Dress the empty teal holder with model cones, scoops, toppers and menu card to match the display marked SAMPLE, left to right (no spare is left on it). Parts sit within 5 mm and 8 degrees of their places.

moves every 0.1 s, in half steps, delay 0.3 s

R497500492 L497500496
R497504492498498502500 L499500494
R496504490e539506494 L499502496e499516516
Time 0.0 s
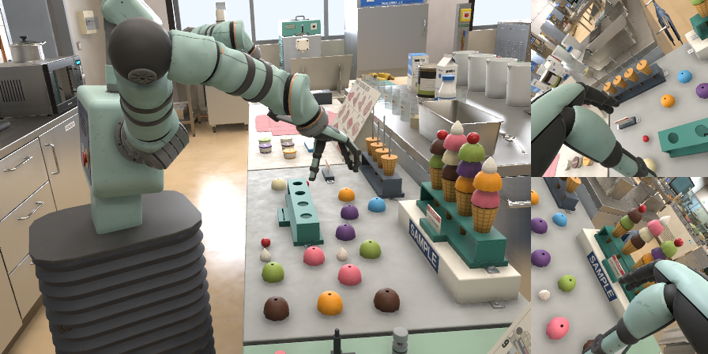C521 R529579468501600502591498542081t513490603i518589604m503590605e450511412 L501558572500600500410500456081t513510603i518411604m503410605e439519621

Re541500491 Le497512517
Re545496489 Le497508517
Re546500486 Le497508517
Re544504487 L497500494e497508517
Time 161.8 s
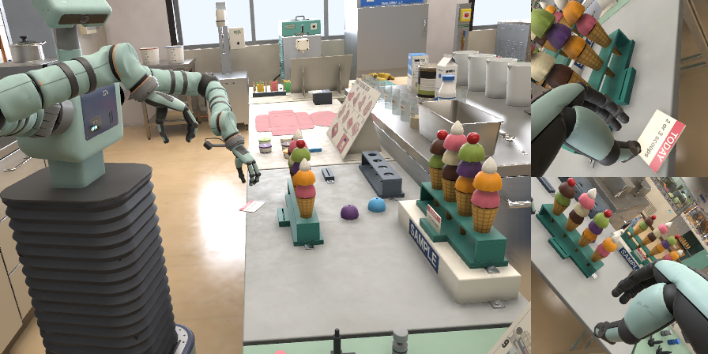C521 R443565500500600500599500514037t513514605i517564606m503564605e370532443 L478626583503600499428503569025t513479604i518442605m503442605e444561670

L522498500500494498500 B486508489
L520496501 B486508489
L520496501500496500500 B486508489
L518496501500496500500 B487507490
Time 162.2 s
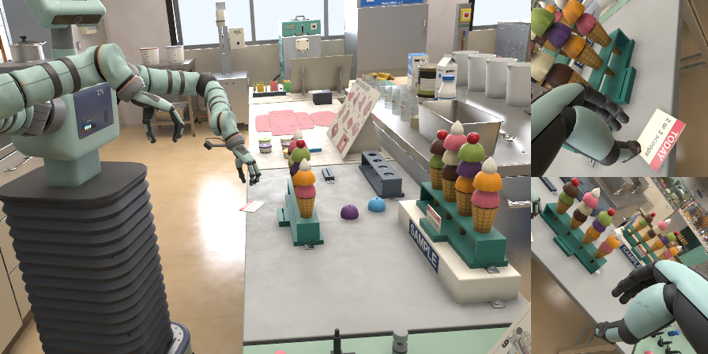C521 R435565502500600500599500511037t513514605i517564606m503564605e360532448 L479626584503600499428503569025t513479604i518442605m503442605e443561669

L518496501500496500500 B488507490
L520498499500496500500 B488507491
L520498499500496498500 B488507491
L518496499498496498500 B488507491
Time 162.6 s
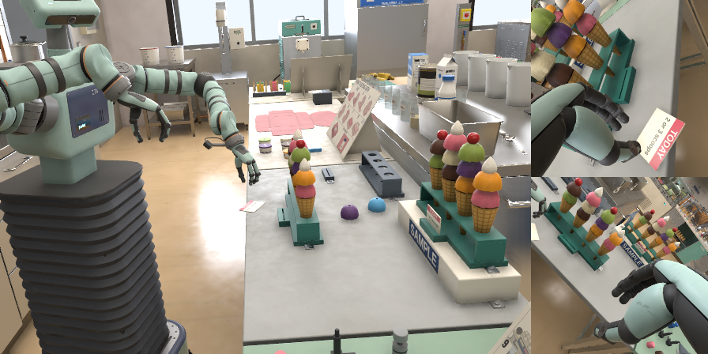C521 R427564504500600500600500508037t513514605i517564606m503564605e351532452 L478626584503600499428503569025t513479604i518442605m503442605e441561669

L514496500498496500500 B489506491
L514496502500496500500 B490506492
L514498500 B490506493
L514498500500496500500 B490505493
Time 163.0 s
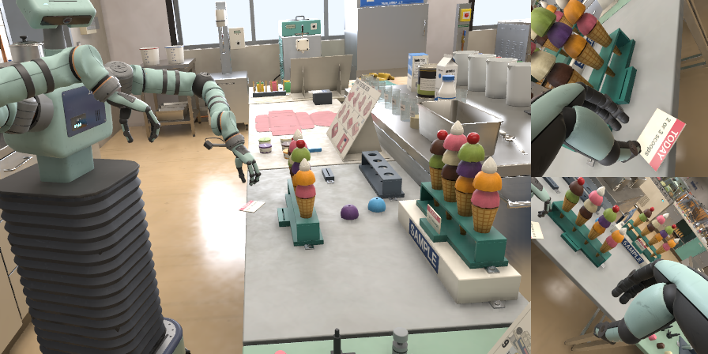C521 R421565506500600500600500505037t513514605i517564606m503564605e343532456 L478626584503600498428503569025t513479604i518442605m503442605e440561669

L512496500 B491505493
L512496500500498498500 B492505494
L512498502500498498500 B493504494
L511498502500498500500 B493504494
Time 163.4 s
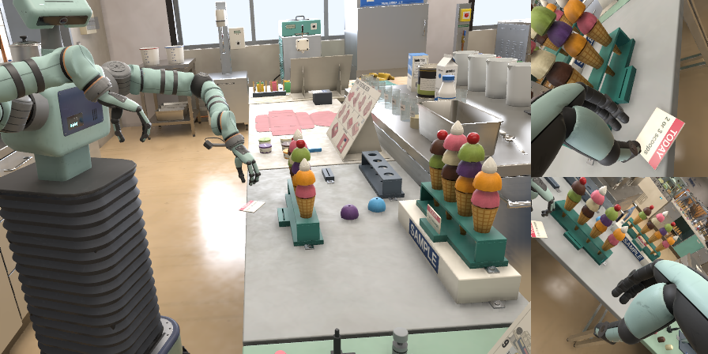C521 R416565508500600500600500503037t513514605i517564606m503564605e336532460 L478626584502600498427503569025t513479604i518442605m503442605e439561669

L508496501500498500500 B493504495
L506496501500498500500 B494503496
L506496501 B495502496
L506498499500498500500 B496502497
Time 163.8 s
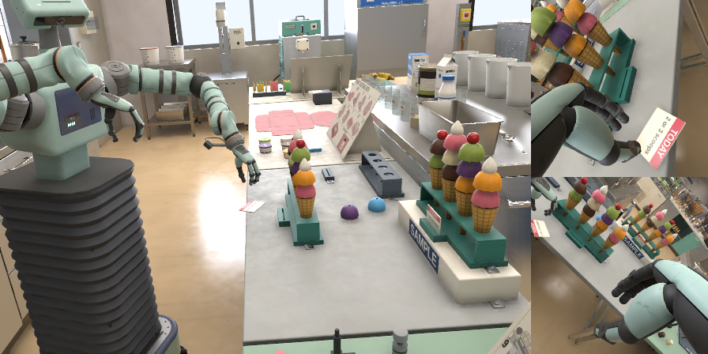C521 R412565509500600500600500501037t513514605i517564606m503564605e331532463 L478626584503600498428503569025t513479604i518442605m503442605e438561669

L504498499 B497502498
L502498500 B497502498
L502498502 B498501498
L500496502
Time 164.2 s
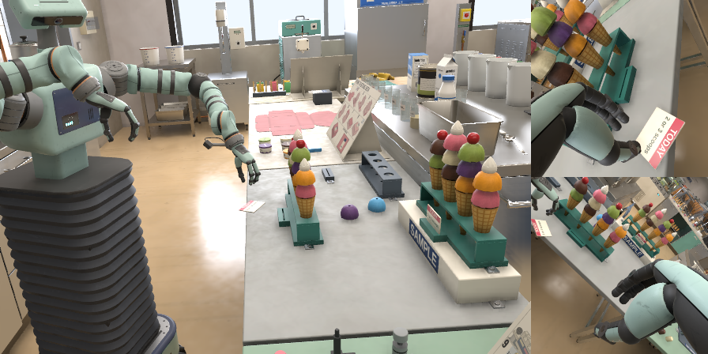C521 R409564510500600500600500500037t513514605i517564606m503564605e327532465 L478626584503600498428503569025t513479604i518442605m503442605e437561669

B499500499
hold
hold
hold
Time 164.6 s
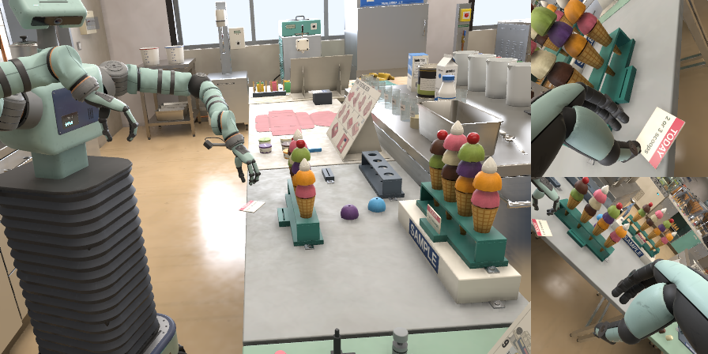C521 R408564510500600500600500499037t513514605i517564606m503564605e326532465 L478626584503600498428503569025t513479604i518442605m503442605e437561669

hold
L498496502
R498502502
R498508502e504512499 L498494500e504504499
R498514500e506518499 Le507508503
R500520500e506524497 Le509512505
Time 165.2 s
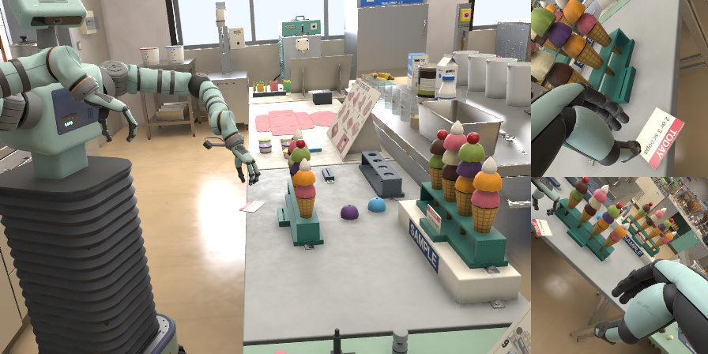C521 R408565510500600500600500499037t513514605i517564606m503564605e326532466 L478626584503600498428503569025t513479604i518442605m503442605e437561669

R500524502e506526497 L500494502e509512505
R498528502e506530497 Le509514507
R498530502500500500500e506534497 Le511516506
R498534502e508538497 Le513520506
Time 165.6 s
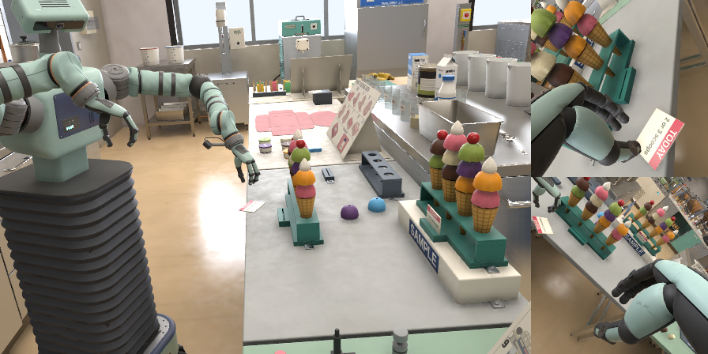C521 R408568510500600500600500499037t513514605i517564606m503564605e326536465 L478626584503600498428503569025t513479604i518442605m503442605e438563669

R498538500e506540497 Le513520506
R498540500e505540495 Le513518506
R498538502e506540497 Le513518506
R498536502e508540497 Le513522506
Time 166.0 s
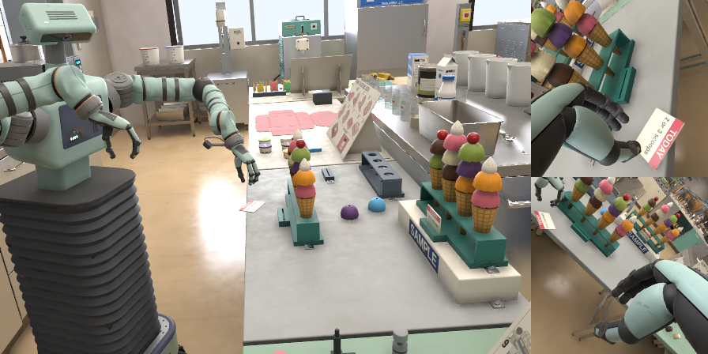C521 R408576510500600500600500499037t513514605i517564606m503564605e327543465 L478626584503600498428503569025t513479604i518442605m503442605e440566671

R496536501e506540497 Le513524504
R496534503e506538497 Le513520504
R498530502e506538497 Le512522502
R498526502e506534497 L498498502e512522502
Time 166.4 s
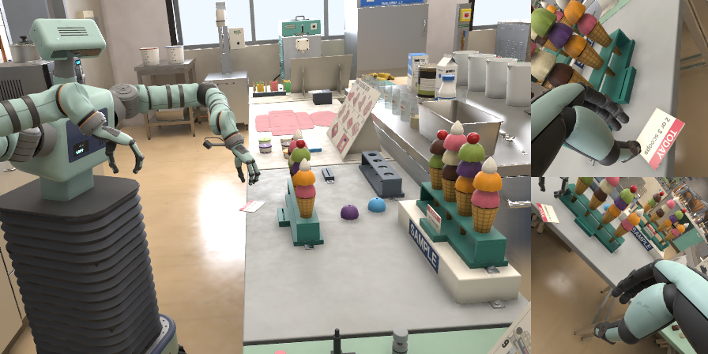C521 R408586510500600500600500499037t513514605i517564606m503564605e327551464 L478626584503600498428503569025t513479604i518442605m503442605e443571673

R496522501e504528497 Le508516501
R496516501e504522497 L498498500e508514499
R496510503e504516499 Le506512497
R496506503e506514497
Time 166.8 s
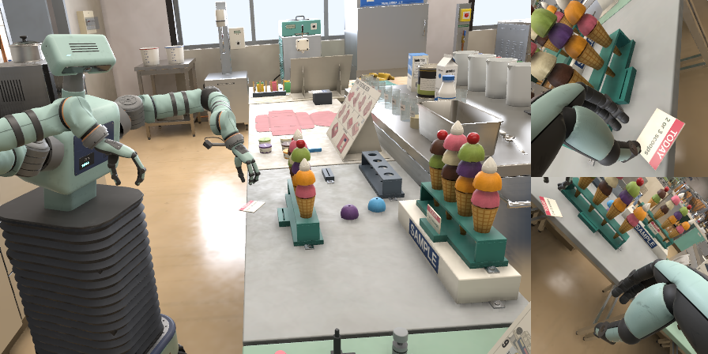C521 R408593510500600500600500499037t513514605i517564606m503564605e327558464 L478626584503600498428503569025t513479604i518442605m503442605e445575674

hold
hold
R496498503
hold
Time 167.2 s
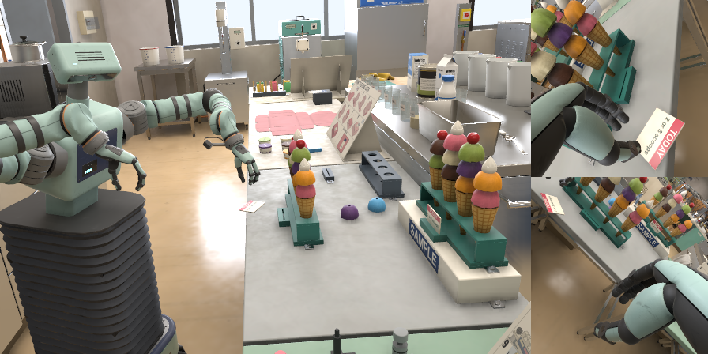C521 R408596510500600500600500499037t513514605i517564606m503564605e327562464 L478626584503600498428503569025t513479604i518442605m503442605e447577675

hold
L488506502490498489500
L478510504480496479500
L474510504475494474500
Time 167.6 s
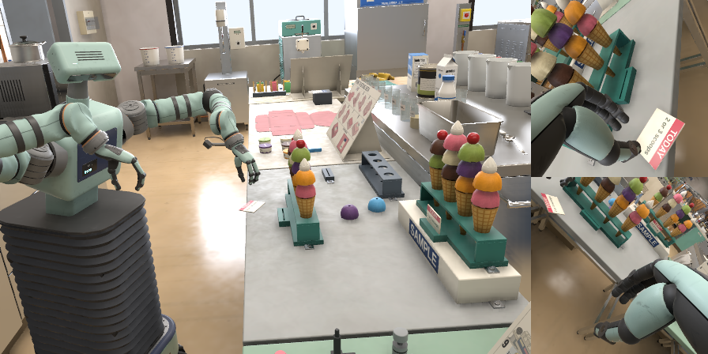C521 R408596510500600500600500499037t513514605i517564606m503564605e327561464 L478626584503600498428503569025t513479604i518442605m503442605e446577674

L474512502474494474500
L474512500474496474500
L474512502475496472500
L476514502475494472500
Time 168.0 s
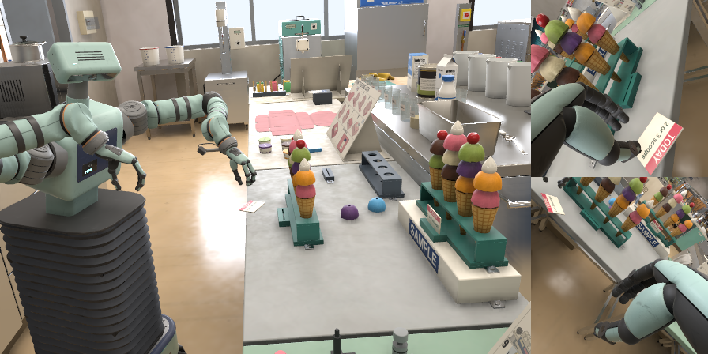C521 R408596510500600500600500499037t513514605i517564606m503564605e327562464 L475628584516598487428521566025t513479604i518442605m503442605e444582679

L476516500475494472500
L478516500475494472500
L480516501477494471500e478572504
L482520501477492471500e476570500
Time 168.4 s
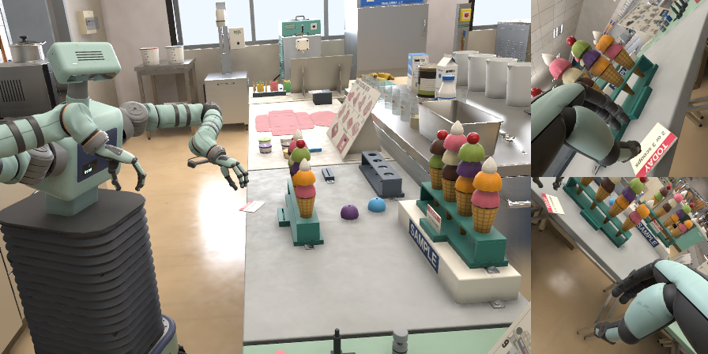C521 R408596510500600500600500499037t513514605i517564606m503564605e327562464 L471630583536588470432547557025t513479604i518442605m503442605e441594684

L482522499477492469500e473574494
L484520499477492469500
L488524500477492469500
L490526500479492469500
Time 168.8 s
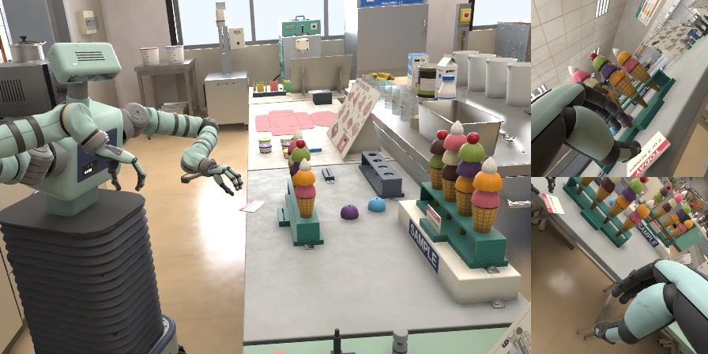C521 R408596510500600500600500499037t513514605i517564606m503564605e327562464 L467634583555572458442569543025t513479604i518442605m503442605e436609685

L491526497481492469500
L493528497481492469500e477552473
L496528499481492469500e479548469
L500528498481490469500e476548463
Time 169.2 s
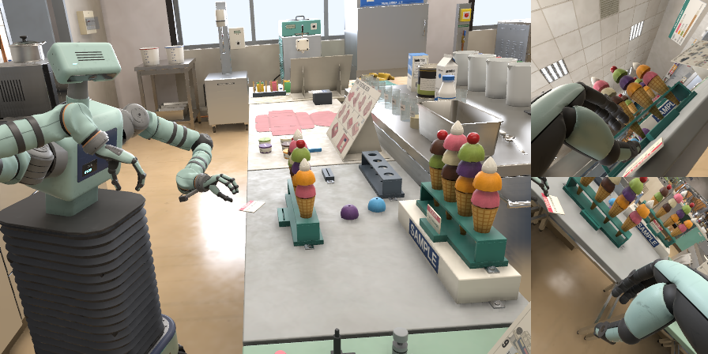C521 R408596510500600500600500499037t513514605i517564606m503564605e327562464 L465638582572550452458587527025t513479604i518442605m503442605e429624684

L501530496481490471500e475544459
L499526496484492474500e480536463
L500518498489494480500
L500508500
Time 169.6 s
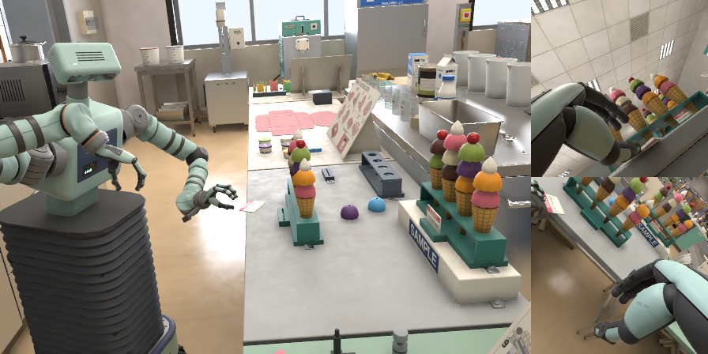C521 R408596510500600500600500499037t513514605i517564606m503564605e327562464 L465643582584524452479597512025t513479604i518442605m503442605e424635677

L500502502
L498498502500500500500
hold
L500496500
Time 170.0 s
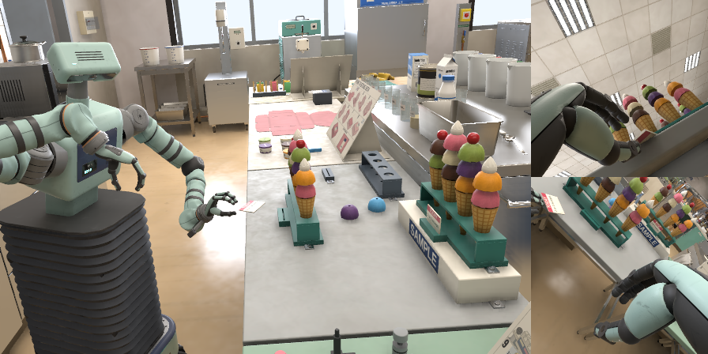C521 R408596510500600500600500499037t513514605i517564606m503564605e327562463 L465647581589507454494600503025t513479604i518442605m503442605e420641671

L510496496
L519494493
L521494491
L521494491
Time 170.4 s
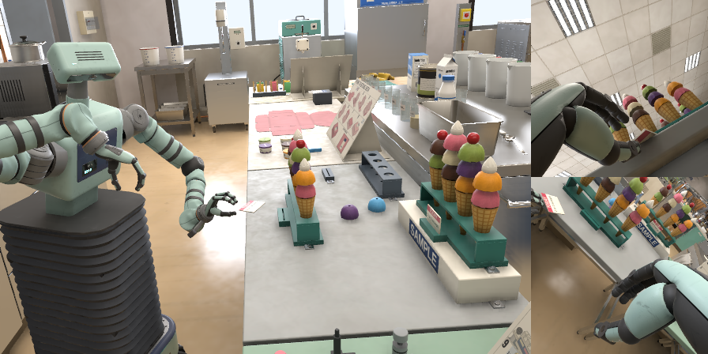C521 R408596510500600500600500499037t513514605i517564606m503564605e327562463 L465647581589507454494600503025t513479604i518442605m503442605e420641671

L521492491
L519492491
L512496496
hold
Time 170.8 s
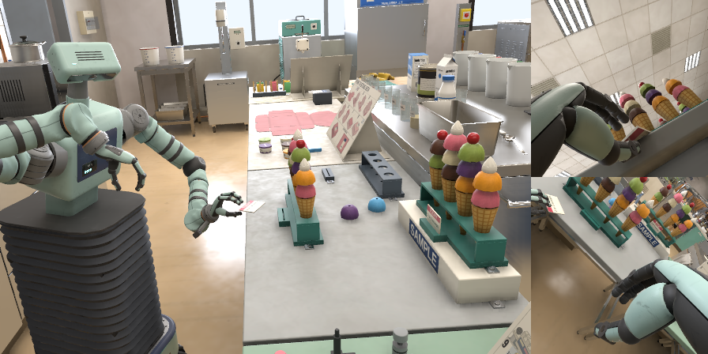C521 R408596510500600500600500499037t513514605i517564606m503564605e327562463 L470647578589507454494600503025t513479604i518442605m503442605e422640669

hold
hold
Lt500495500i500505500m500504500
hold
Li500505500m500505500
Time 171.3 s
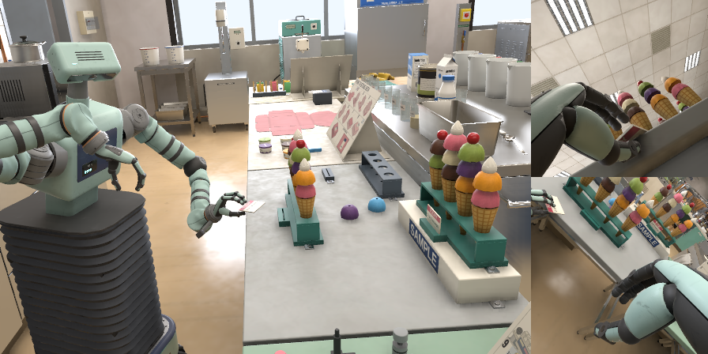C521 R408596510500600500600500499037t513514605i517564606m503564605e327562464 L473646577589507454494600503025t513479604i518442605m503442605e423640667

Lt500496500i500505500m500505500
Li500505500m500505500
Lt500496500i500506500m500505500
Lt500496500i500506500m500505500
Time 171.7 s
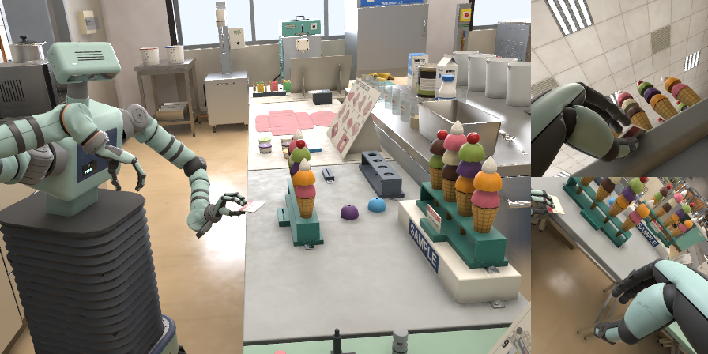C521 R408596510500600500600500499037t513514605i517564606m503564605e327562464 L473646577589507454493600503015t513475604i518447605m503447605e423640667

Lt500496500i500506500m500505500
Lt500496500i500505499m500505500
Lt500496500i500504499m500505500
Lt500497499i500504499m500501500
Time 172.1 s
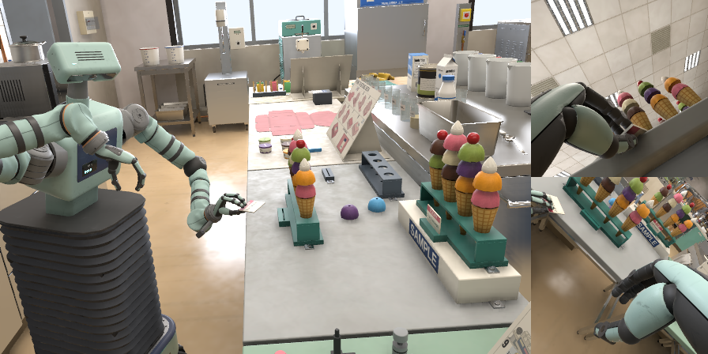C521 R408596510500600500600500499037t513514605i517564606m503564605e327562464 L473646577589507454493600503005t513471604i518454606m503453605e423640667

Lt501489496i499508497m500502498
Lt502482492i498513494m501504496
Lt502481491i498513493m501505496
Lt502481492i499514494m500506498
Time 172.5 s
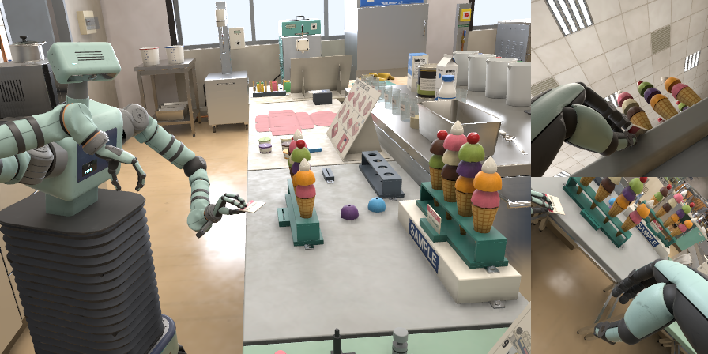C521 R408596510500600500600500499037t513514605i517564606m503564605e327562464 L473646577589507454493600503000t513469605i518457606m503456606e423640667

hold
Lm500506497
hold
hold
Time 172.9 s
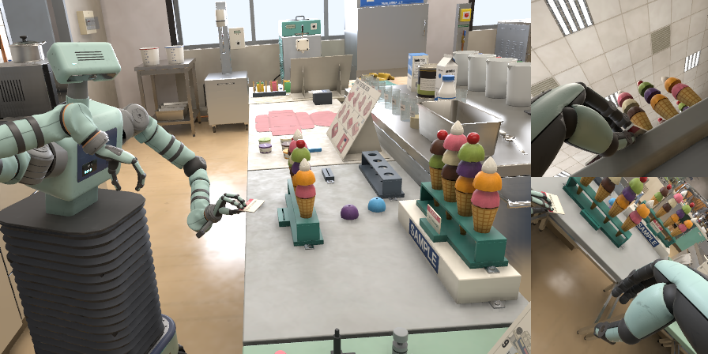C521 R408596510500600500600500499037t513514605i517564606m503564605e327562464 L473646578589507454494600503000t513468604i520458605m503456605e423640667

hold
hold
Lt503480491
L500492500
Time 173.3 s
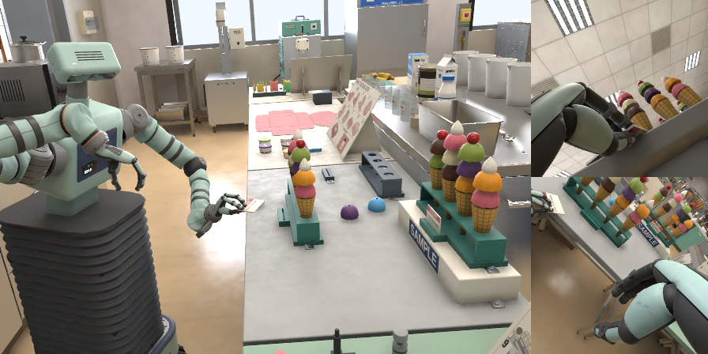C521 R408596510500600500600500499037t513514605i517564606m503564605e327562463 L473646578589507454494600503000t513468604i520459605m503457604e423640667

L500486500
L498476502
L498466502503502506500
L498460502506500509500
L498458502506500511500e519476515
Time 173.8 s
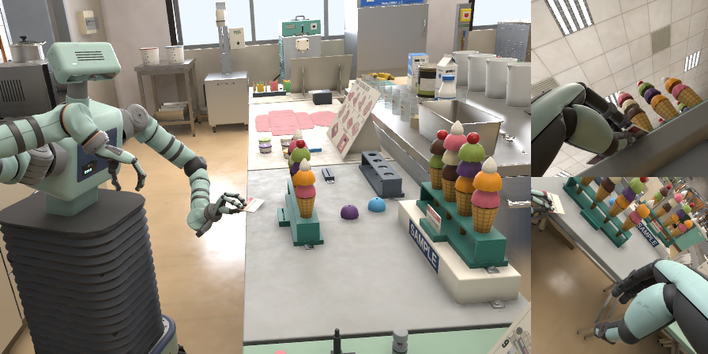C521 R408596510500600500600500499037t513514605i517564606m503564605e327562463 L473645577589507454493600503000t513468604i520459605m503456604e424639667

L498468502506500509500
L500484502
hold
L498496500
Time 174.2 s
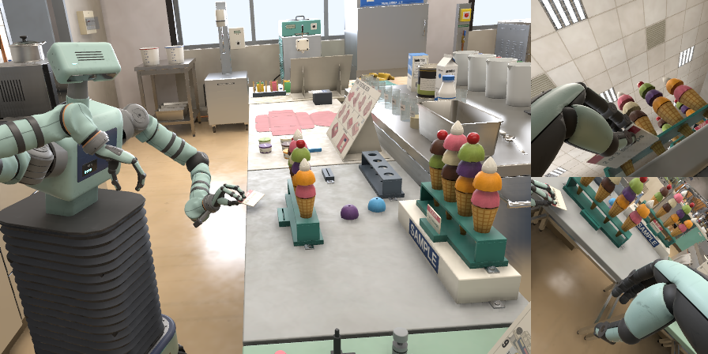C521 R408596510500600500600500499037t513514605i517564606m503564605e327562464 L473638577588515454487599507000t513468604i520459605m503456605e426635671

Lt503481492i496514493
L503490495501496506500
L512480484505490517500
L516474473508486525500
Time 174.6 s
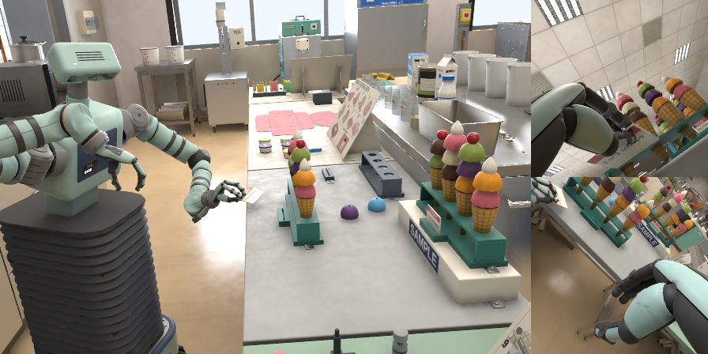C521 R408596510500600500600500499037t513514605i517564606m503564605e327562463 L473636577588517455485599508000t513468604i520459605m503456605e427634672

L519470469510484527500t504481492i499513494
L519468469508484527500
L520468471507484529500e514500447
L520468471507486529500
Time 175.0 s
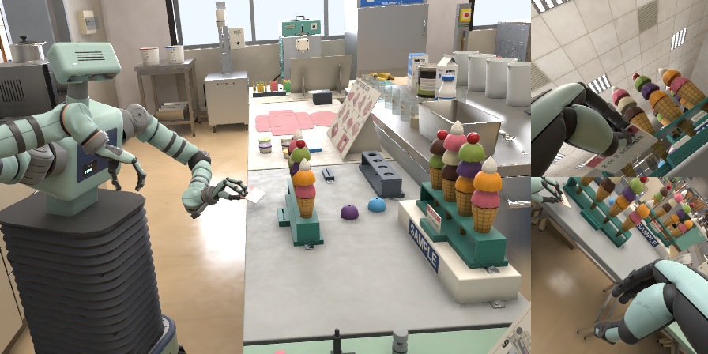C521 R408596510500600500600500499037t513514605i517564606m503564605e327562464 L475634574588528461474596510000t513468604i517458605m503456604e428635668

L522472470507486529500i497514494
L524478470505484530500
L525480470503484530500
L528482471503484530500
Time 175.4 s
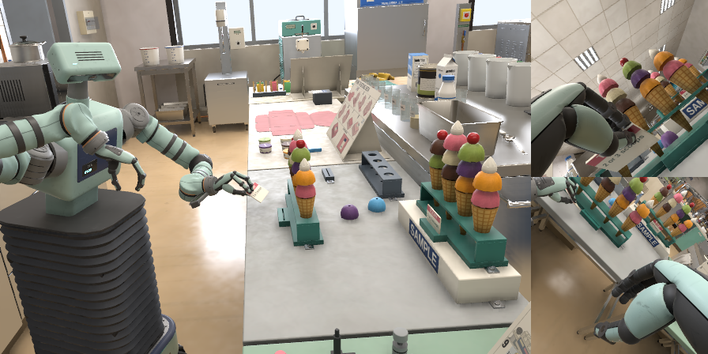C521 R408596510500600500600500499037t513514605i517564606m503564605e327562464 L480628567583549473452587511000t513468604i519458605m503456604e431636656

L528488471502486528500
L530492471501486528500e503480429
L532494473499484529500e505474430
L534496472499484529500
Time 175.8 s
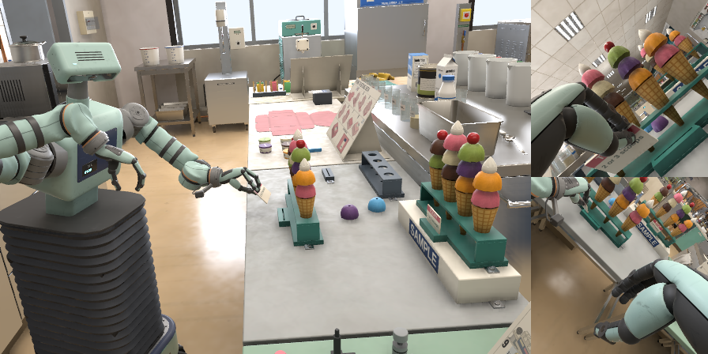C521 R408596510500600500600500499037t513514605i517564606m503564605e327562464 L486625561572567484433574506000t513468604i517458605m503456604e431636640

L536498472499486529500
L534498474497486529500
L533500477496486527500
L525500482495490521500
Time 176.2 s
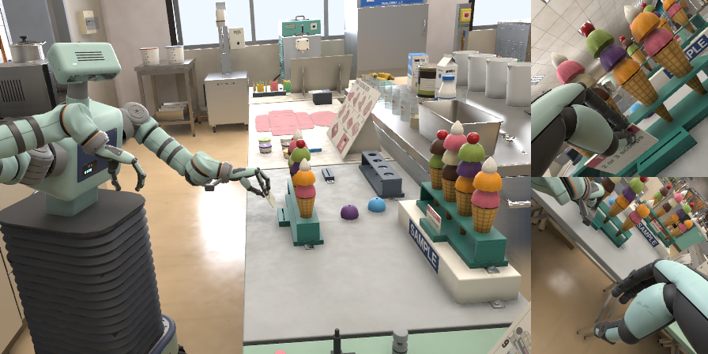C521 R408596510500600500600500499037t513514605i517564606m503564605e327562464 L493626554557582491418557498000t513468604i517458605m503456604e432631625

L518498489496492515500
L512496496
L502496500
hold
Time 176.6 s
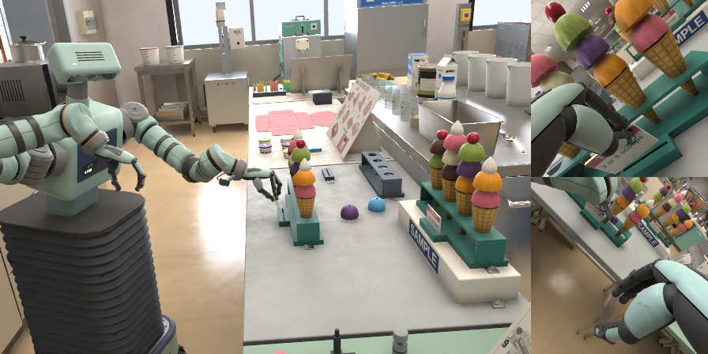C521 R408596510500600500600500499037t513514605i517564606m503564605e327562464 L499627548540592493408539489000t513468604i517458605m503456604e432623613

L499496504500500500500
hold
L501502504500504498500
L501510506499512494500
L501510506497512494500
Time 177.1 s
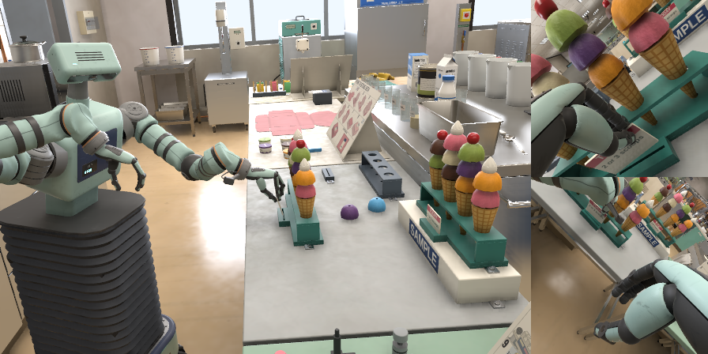C521 R408596510500600500600500499037t513514605i517564606m503564605e327562464 L501627547537593494408536487000t513468604i517458605m503456604e432621611

L501504504498506498500
hold
hold
hold
